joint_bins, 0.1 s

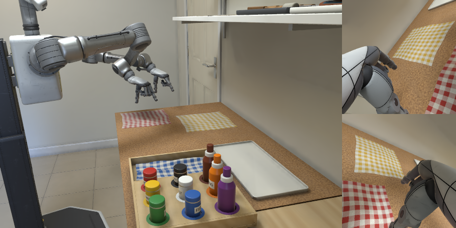R joints 99 17 -100 86 -109 100 -38, 573 5 130, 10 -13 -99, 61 -77 17, 72, tips 9 -10 133, 16 111 135, 6 47 80, -11 43 71. L joints 63 51 -66 92 77 -39 2, 750 142 129, 10 -12 -99, -62 77 -16, 73, tips 9 10 133, 16 -112 134, 7 -47 80, -10 -44 71. Torso joints 735. Base. Camera -33 -1462 568, 43 84 -32, 88 -47 -4

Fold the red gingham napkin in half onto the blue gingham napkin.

128 128 128 127 128 128 128 178 128 128 128 128 128 128 128 128 128 128 128 128 128 128 128 127 129 128 127 179 128 128 128 128 128 128 128 128 128 128 128 128 128 128 128 134
